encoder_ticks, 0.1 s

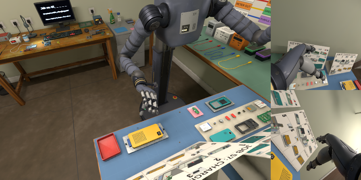R joints -30 22 23 127 -11 -13 10, 453 -439 178, 74 -47 -48, 64 26 72, 96, tips 15 -12 123, 21 106 124, 4 106 125, -13 107 122, -28 104 102. L joints 56 28 -24 103 -119 76 -109, 607 80 398, 5 -83 -55, -99 -10 5, 96, tips 15 12 123, 21 -106 124, 4 -106 125, -13 -107 122, -28 -104 102. Torso joints 723. Base. Camera 793 -621 680, -68 26 -69, 41 91 -5
1710,2296,2314,3495,1926,1895,2166,96,15,-12,123,21,106,124,4,106,125,-13,107,122,-28,104,102,2687,2371,1773,3223,688,2918,804,96,15,12,123,21,-106,124,4,-106,125,-13,-107,122,-28,-104,102,723,0,0,2048

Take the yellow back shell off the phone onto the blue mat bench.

1694,2237,2346,3514,1972,1863,2257,96,15,-12,123,21,106,124,4,106,125,-13,107,122,-28,104,102,2686,2370,1773,3223,688,2917,804,96,15,12,123,21,-106,124,4,-106,125,-13,-107,122,-28,-104,102,724,0,0,2048
